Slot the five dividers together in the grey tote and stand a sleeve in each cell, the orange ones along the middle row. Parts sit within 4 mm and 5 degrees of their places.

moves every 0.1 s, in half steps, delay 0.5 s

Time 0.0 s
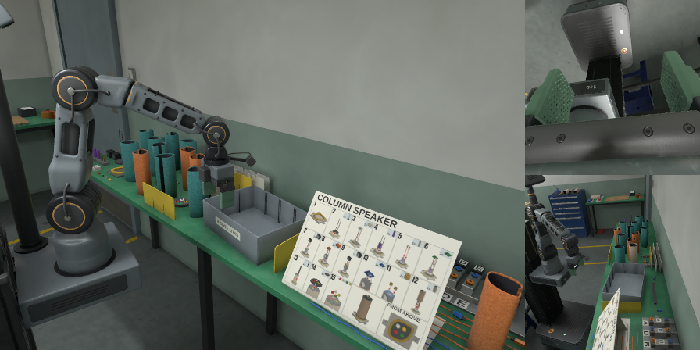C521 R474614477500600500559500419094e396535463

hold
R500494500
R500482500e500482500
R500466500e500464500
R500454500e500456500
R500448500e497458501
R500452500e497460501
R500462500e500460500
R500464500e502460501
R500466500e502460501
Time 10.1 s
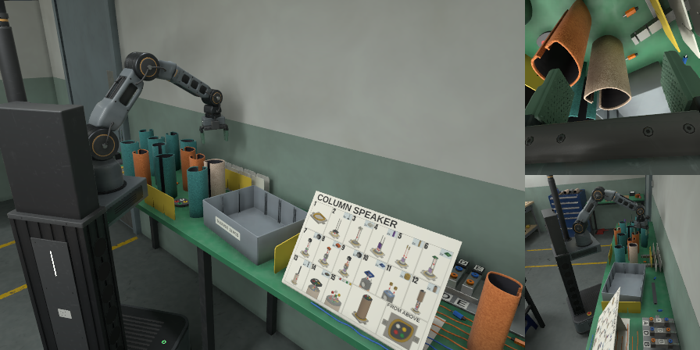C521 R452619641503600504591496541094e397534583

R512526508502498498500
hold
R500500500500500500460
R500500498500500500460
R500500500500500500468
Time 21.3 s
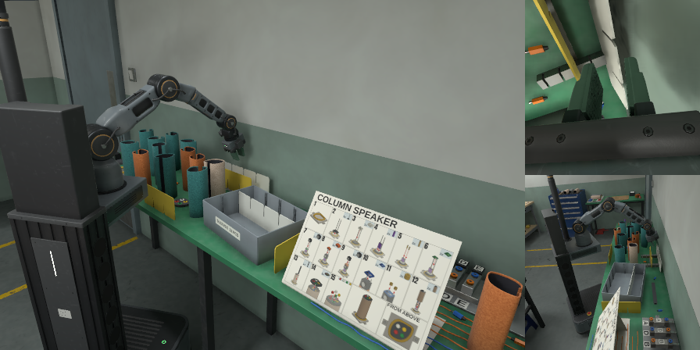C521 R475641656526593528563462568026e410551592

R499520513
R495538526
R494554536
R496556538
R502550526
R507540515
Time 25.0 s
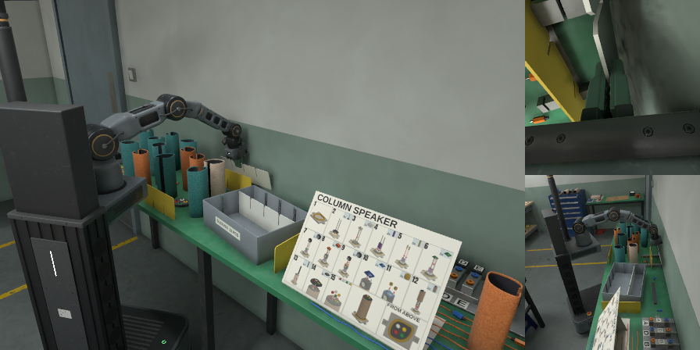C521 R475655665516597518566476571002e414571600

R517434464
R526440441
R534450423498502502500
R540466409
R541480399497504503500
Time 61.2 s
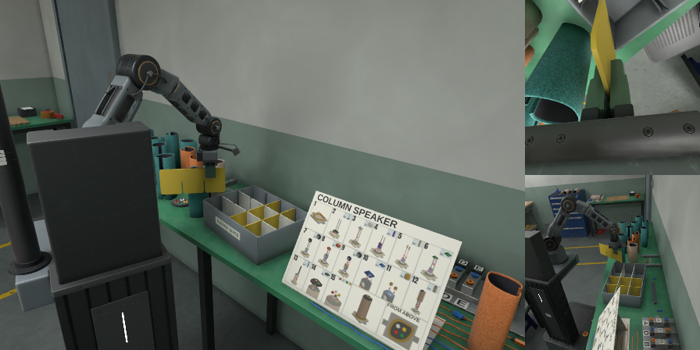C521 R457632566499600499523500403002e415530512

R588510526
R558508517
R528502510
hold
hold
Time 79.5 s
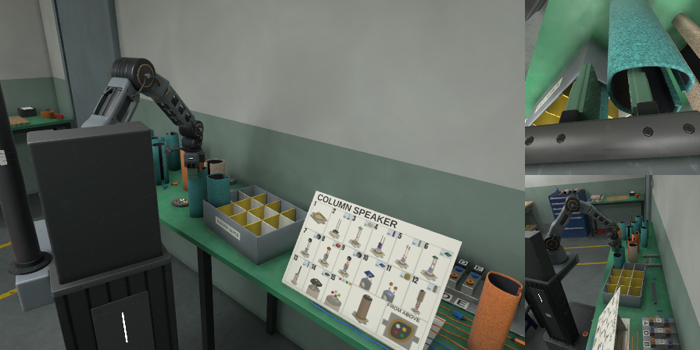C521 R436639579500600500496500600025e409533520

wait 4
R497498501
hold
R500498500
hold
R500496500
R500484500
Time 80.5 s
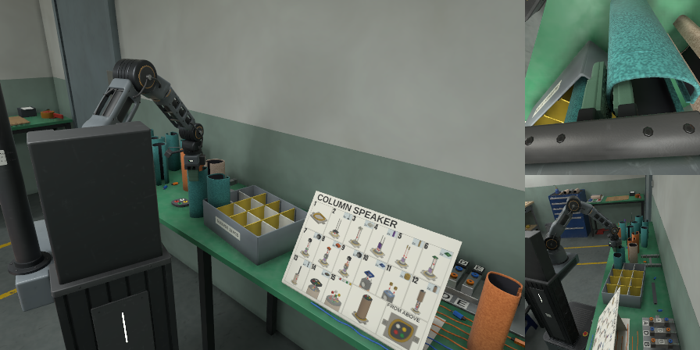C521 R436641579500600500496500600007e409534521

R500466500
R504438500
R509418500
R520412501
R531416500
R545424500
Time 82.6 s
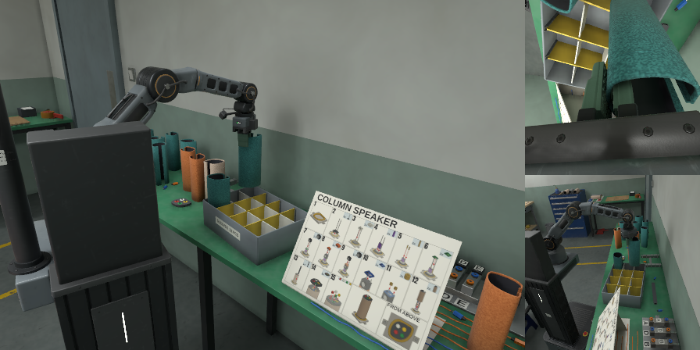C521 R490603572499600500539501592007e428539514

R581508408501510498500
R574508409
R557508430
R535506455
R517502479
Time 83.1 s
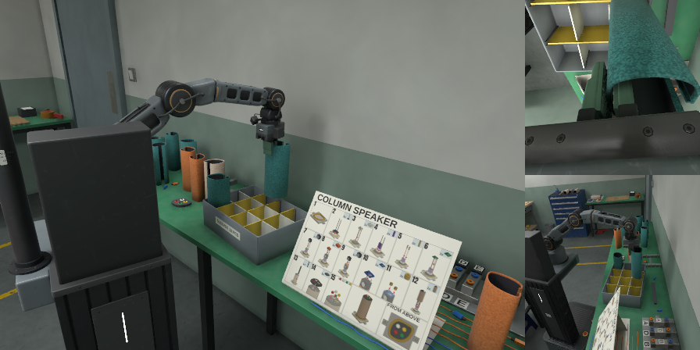C521 R513605554499600500568500573007e441548510

hold
hold
hold
hold
R500516500
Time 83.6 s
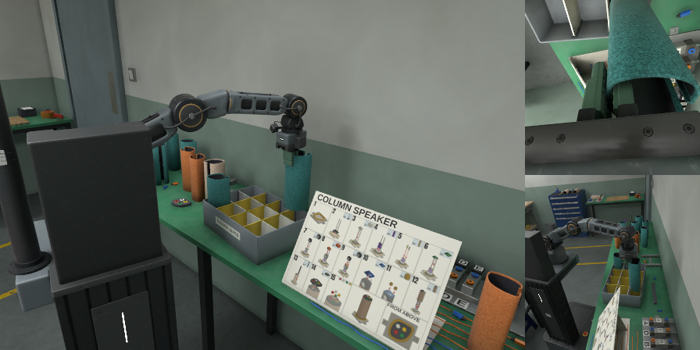C521 R529607536500600501570500571007e451556502

R500534500
R500554500500498500500
R500568500
R500586500
R500596500
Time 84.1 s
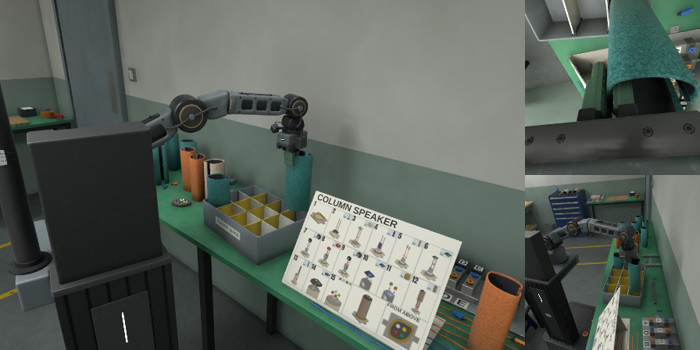C521 R529608536500600501570500572007e451557501

R500588500
R499566502
R499540502
R500520500500500500513
hold
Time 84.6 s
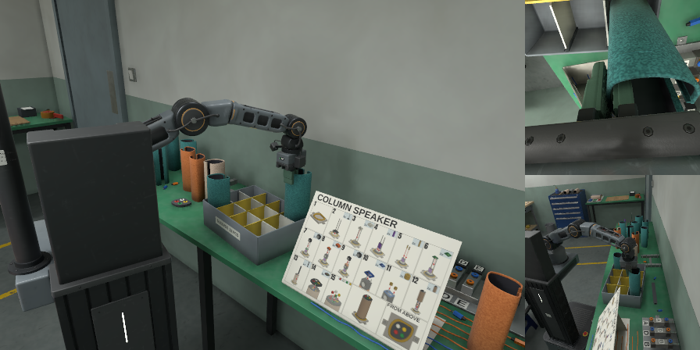C521 R529627535500600501569500572007e452559502

hold
R500502500
hold
hold
hold
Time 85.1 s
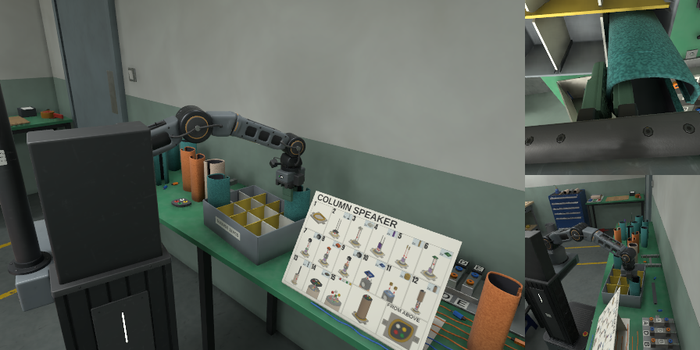C521 R529640536500600501569500572007e454565503

hold
R500480500
R500456500500502500514
R500430496500506500500
R499416488500512500500
R496424471498530499500
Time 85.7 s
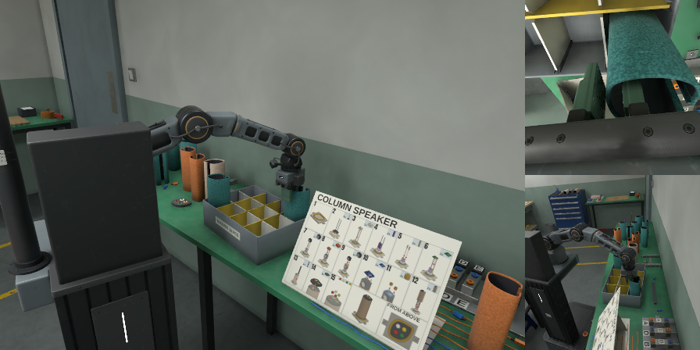C521 R529640536499600501569500572020e455565503

R494442453498550499500
R492456438500562500500
R492464429500568500500
R491468427499572502500
R491470427499572502500
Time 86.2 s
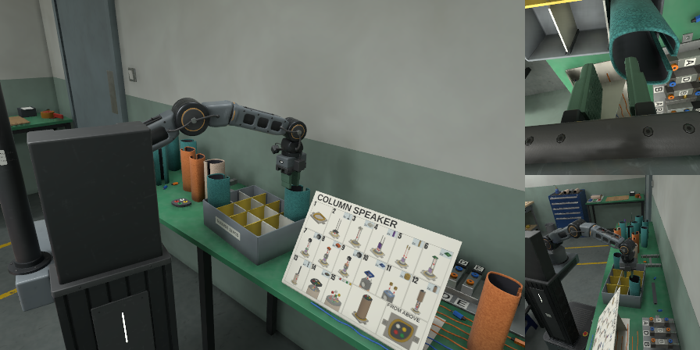C521 R529624534500600501575500566032e452559501

R493470428500572500500
R493468428500570500500
R493468428500566500500
R492470429500558500500
R493474441499538502500
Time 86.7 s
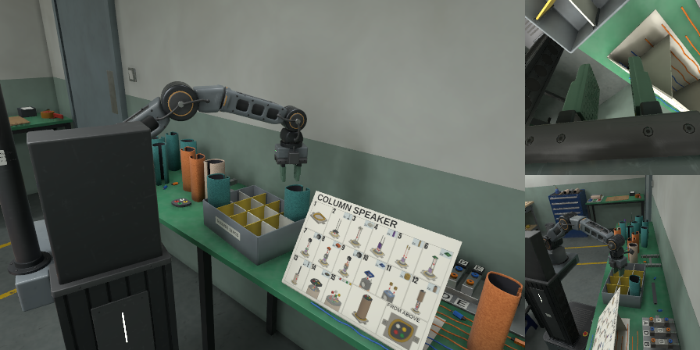C521 R527613516500600500599500510034e448547493

R496480458499518502500
R499490479
hold
hold
hold
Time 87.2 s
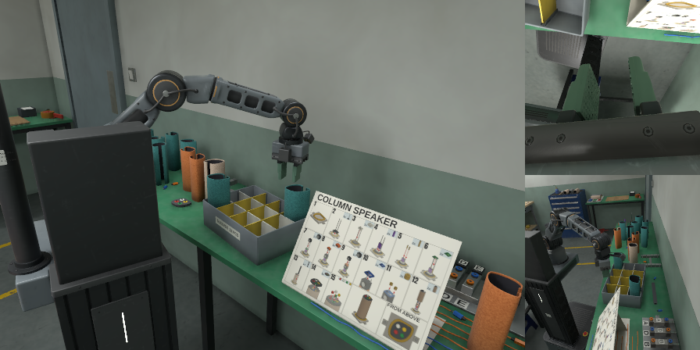C521 R525604496500600501588501452034e443539483

hold
hold
B494500507
B485500518
B475499532
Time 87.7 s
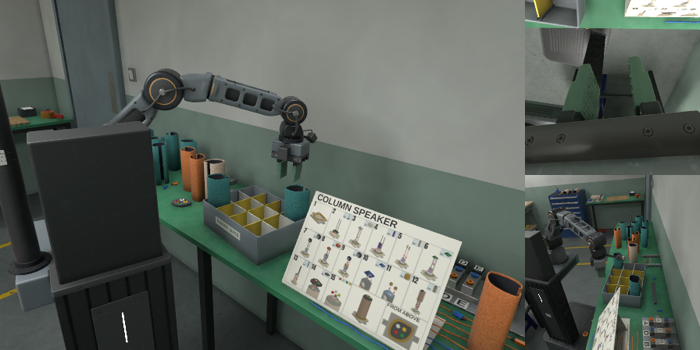C521 R525603492499600500585501448034e442537481

R501500498 B465499544
R499500502 B456498554
B450497562
B445496569
B441496572
B439496572
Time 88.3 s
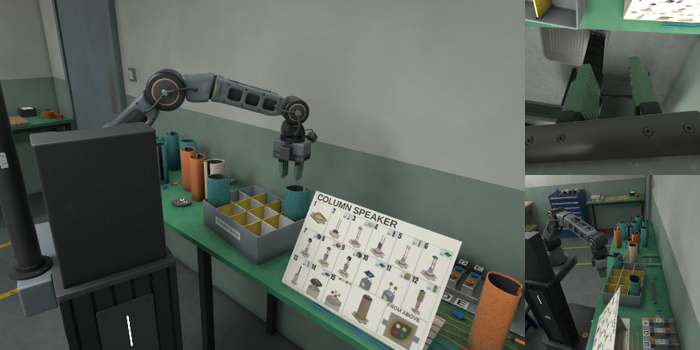C521 R526603493499600500588501452034e444537478

B439496573
B442496571
B445496566
B451497558
B459498548
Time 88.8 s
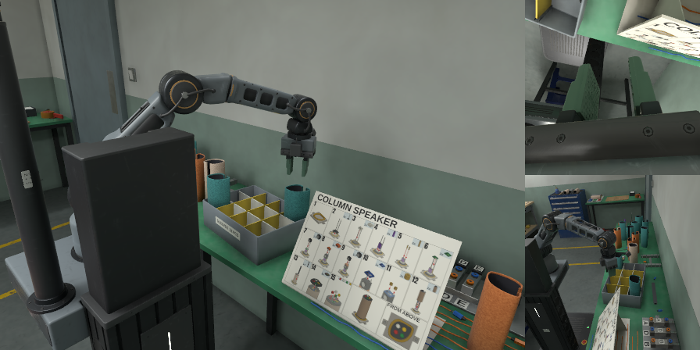C521 R532603503499600500597501475034e456537468

B467498539
B477499528
B487499514
R499500498 B494499501
B491499490
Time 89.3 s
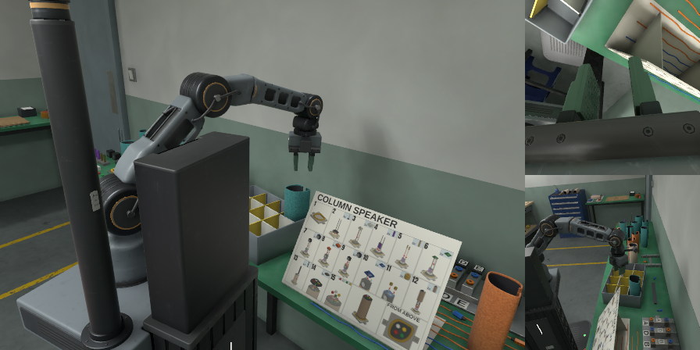C521 R537603513499600500600501501034e473537460

B480500476
R505500497 B467501461
R507500496 B456502449
B448502441
R503500498 B442503434
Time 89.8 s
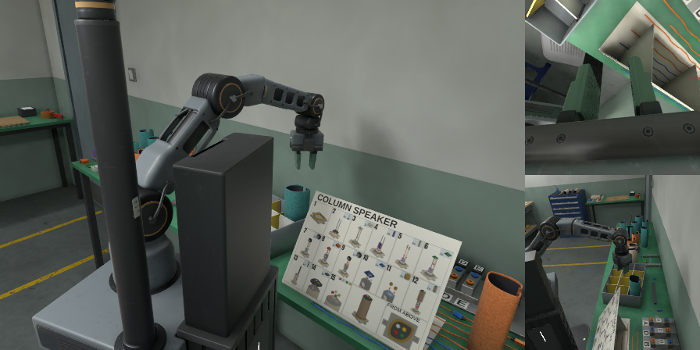C521 R538603516499600500600501510034e479537458

B438504428
B437505427
B437505429
B440504433
B446504441
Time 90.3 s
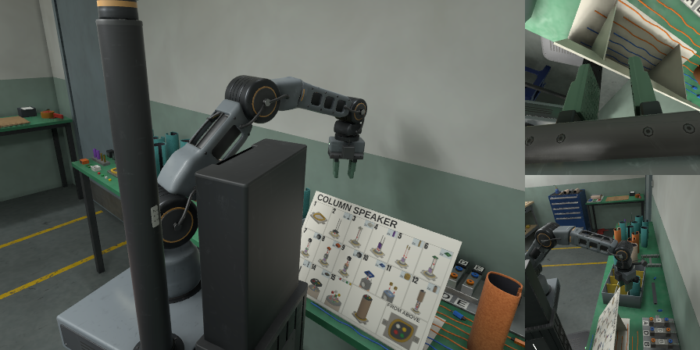C521 R570603495499600500600501496034e503537446

B453503449
B463502460
R498500503 B474502473
B485501485
R497500505
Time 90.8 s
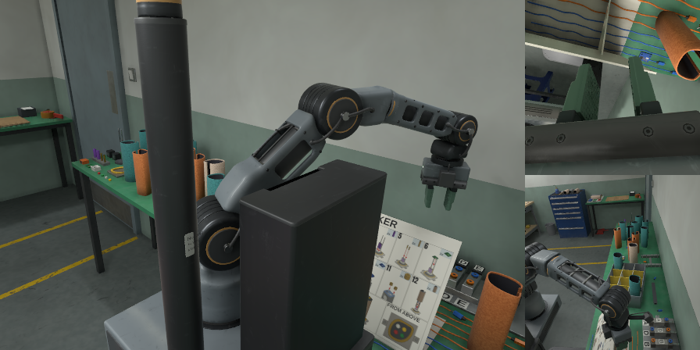C521 R618603445499600500595501469034e540537416

hold
hold
hold
hold
hold
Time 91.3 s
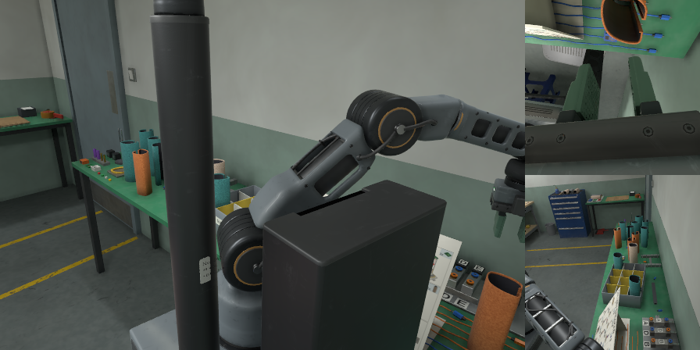C521 R637603414499600501590501456034e556537396

R499524506 B500500500
R498552511500502500500
R497588517500508500500
R494614520500514500500
R495618516500514500500
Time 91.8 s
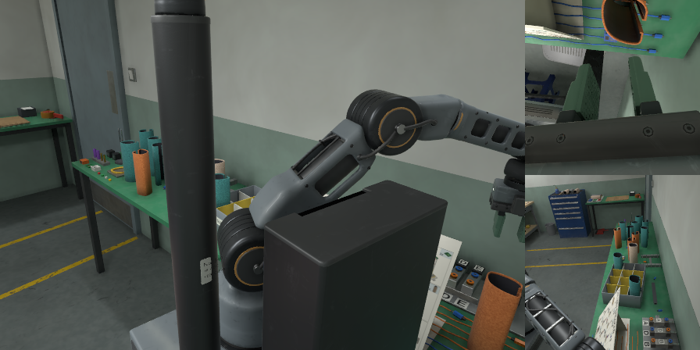C521 R637603415499600500590501457034e556537396

R499604509499510497466
R498580503
R499556502
R500528500
hold
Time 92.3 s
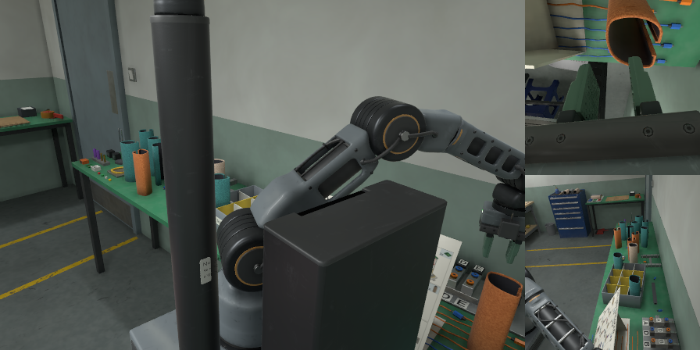C521 R636621419499600500587501451034e559542398

R498500499
hold
hold
hold
R500484500
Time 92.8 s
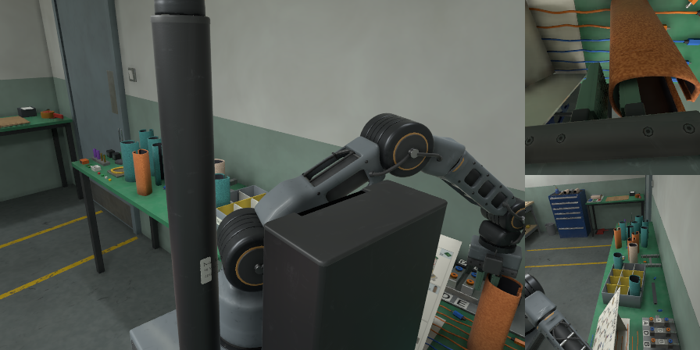C521 R636641420500600500585500447011e564548401

R500462500
R501428498
R500400500
R500382500
R500376500
R500374500
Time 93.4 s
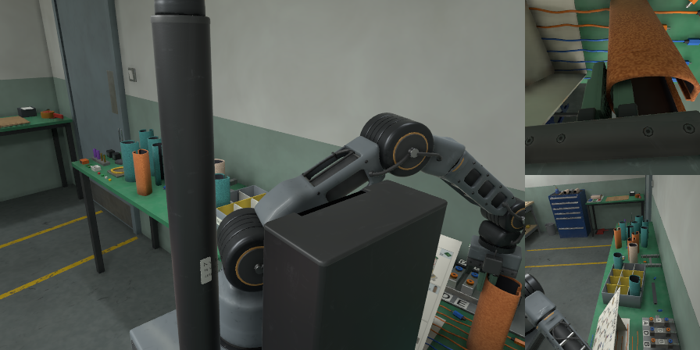C521 R635640420500600500585500448007e564548400

R499372502
R493376507500502500500
R484380514
R474392524
R463402533500498500500
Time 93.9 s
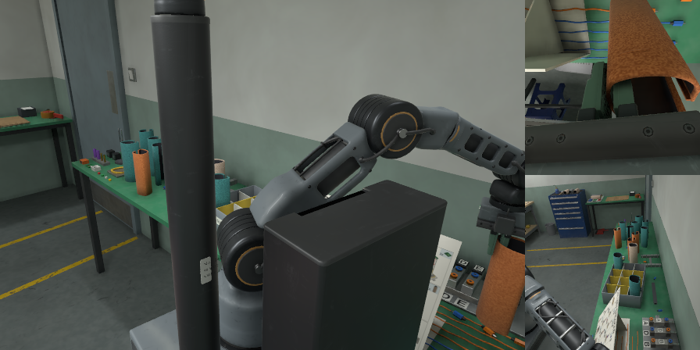C521 R636612420500600500585500448007e557539398

R445416546500494500500
R433428555500490500500
R420442563500482500500
R409456570500476500500
R402472573500468500500
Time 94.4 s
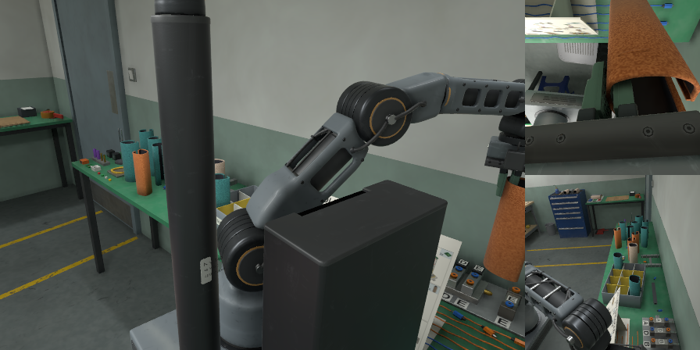C521 R632579423500600500585500447007e551534398

R400484574500464500500
R401492575499462502500
R400498577501460503500
R400500577502460501500
R398498576500460500500
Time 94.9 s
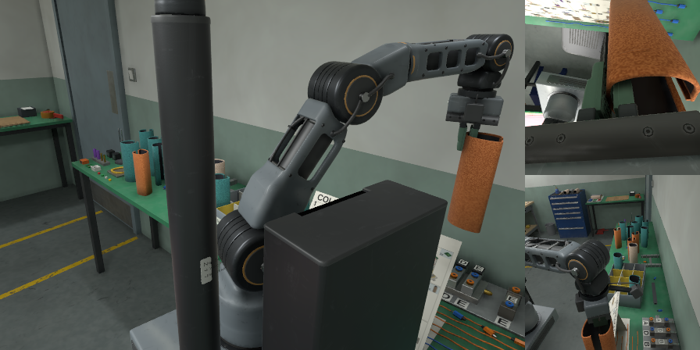C521 R613561439500600500591500459007e538525402

R399498578500460500500
R401500580502460501500
R401500580502460501500
R401500580500460500500
R401504582500458500500
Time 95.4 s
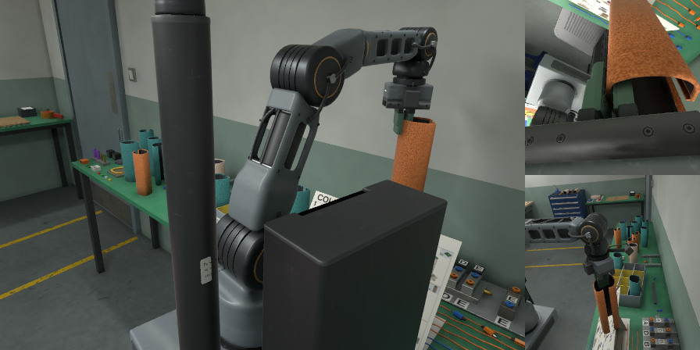C521 R585558460500600500600500494007e523519403

R401510582500458500500
R404520582502460501500
R408530579502460501500
R417546573500466500500
R429562564500472500500
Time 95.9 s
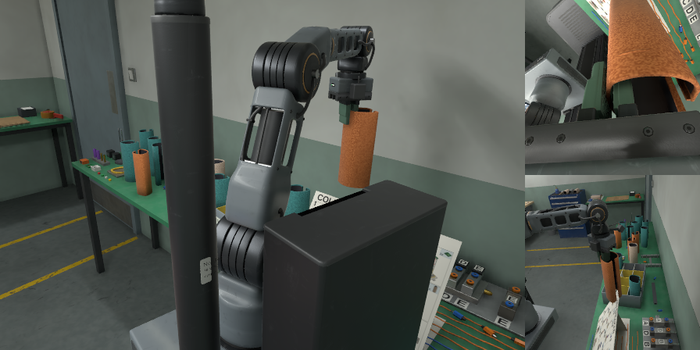C521 R557558481500600500595500532007e515519408

R446574549502480501500
R464580534502488501500
R481572519500494500500
R493554507
R499528502
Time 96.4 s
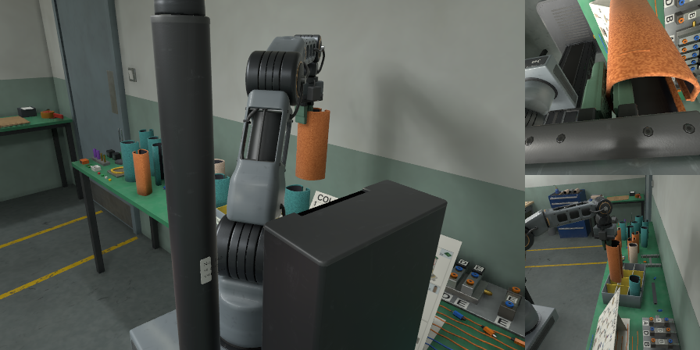C521 R531564502500600500577500564007e511524420

hold
hold
R494514510
R483532523
R471558539500502500500
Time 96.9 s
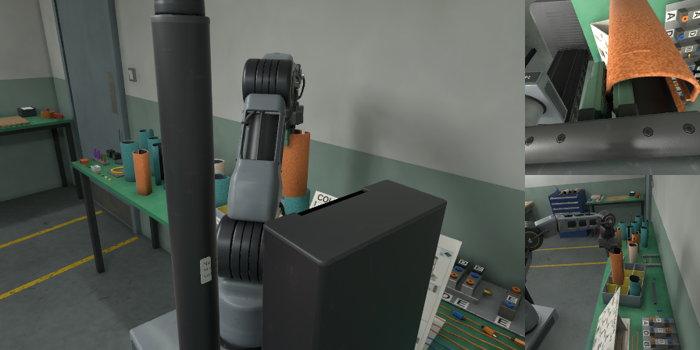C521 R522583510500600500569500572007e508527426

R462580549
R464594546500502500500
R473598535502502501500
R487590518502502501500
R495580504
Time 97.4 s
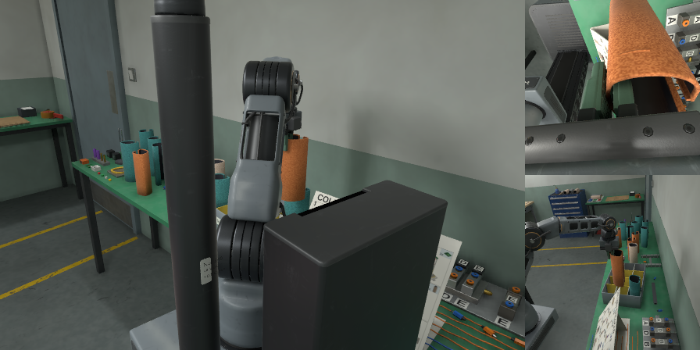C521 R520588512500600500570500572007e508529429

R500588500
R501600498
R501596498
R500576500
R500546500
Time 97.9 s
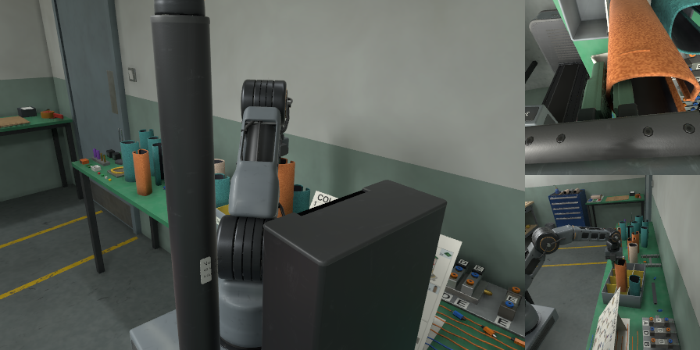C521 R512612522500600500571501570007e506539441

R500522500500500500513
R501506498
hold
hold
R500500500
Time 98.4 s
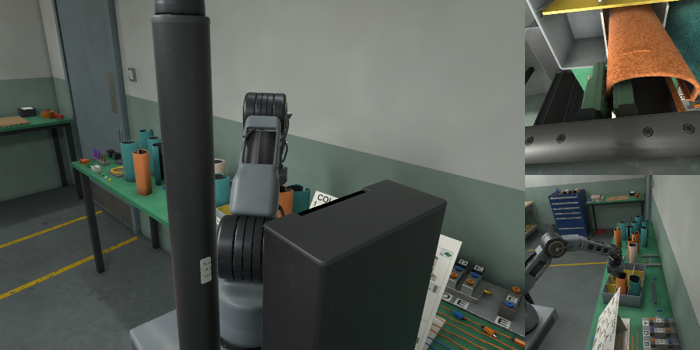C521 R512637522500600500571500570007e507546447

hold
hold
hold
R500478500
R500452500500500500514
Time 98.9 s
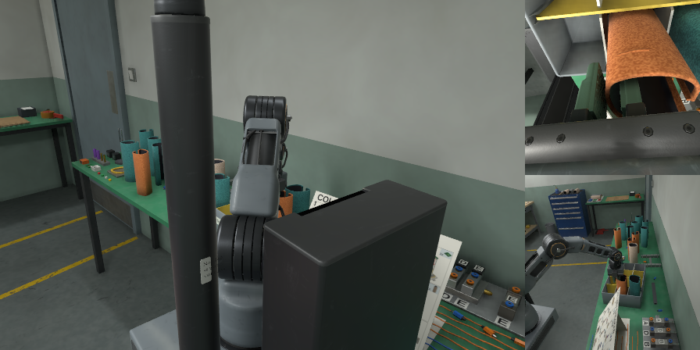C521 R512640522500600500571500570020e507548448

R502428497500502500500
R504418493500508500500
R513426482500520500500
R525440468500532500500
R538450451500548500500
R547458435498560499500
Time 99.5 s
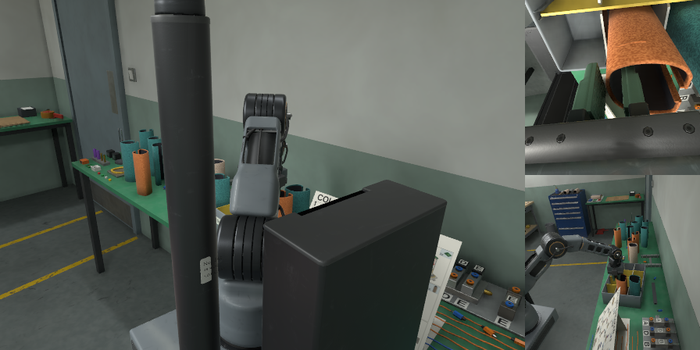C521 R512634522500600500571500570020e507546446

R557468425497568501500
R563478419499574502500
R566486414500576500500
R566490414498574499500
R566492414498568499500
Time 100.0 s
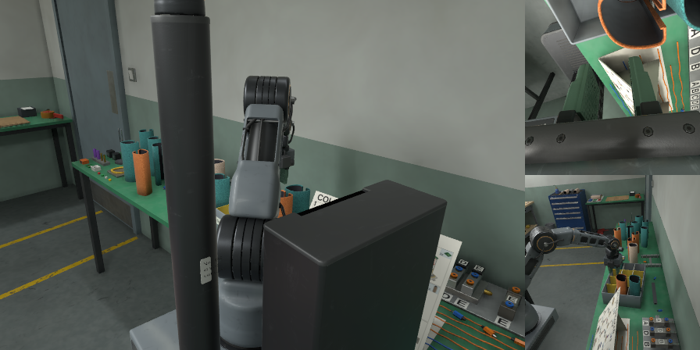C521 R518616515500600500586500550034e508534436

R564494417500560500500
R549496434500538500500
R533496455498516499500
R518498478498504499500
hold
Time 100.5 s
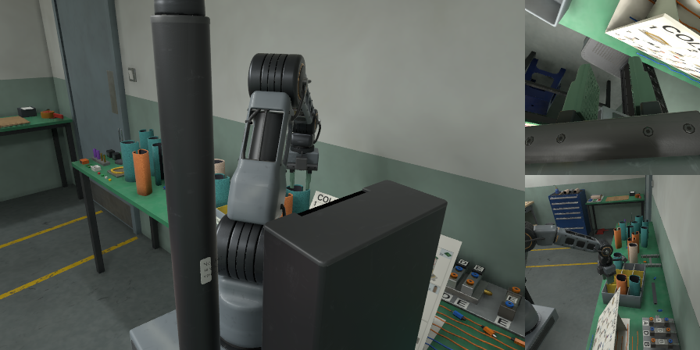C521 R534610493499600500599501484034e512523419

hold
hold
hold
hold
B505500502
